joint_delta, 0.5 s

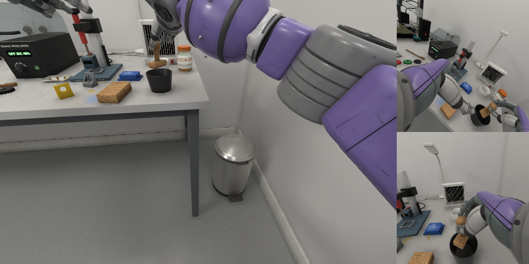R joints 142 5 -77 51 -133 55 -91, 828 55 147, 47 51 -72, 87 -41 27, 22, tips 16 28 124, 25 64 125, 6 66 125, -10 43 56. L joints 125 34 -30 91 41 -91 94, 719 202 234, 58 -60 -55, -70 -71 3, 57, tips 15 3 125, 15 -96 126, 6 -43 74, -10 -40 65. Torso joints 149. Camera 252 -10 234, 79 -9 -60, -12 -99 0

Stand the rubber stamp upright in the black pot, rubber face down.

R458536481579425477588485t502527490i497486495m499486494r500499501 Lt500500500i500500500m500500500r500499499
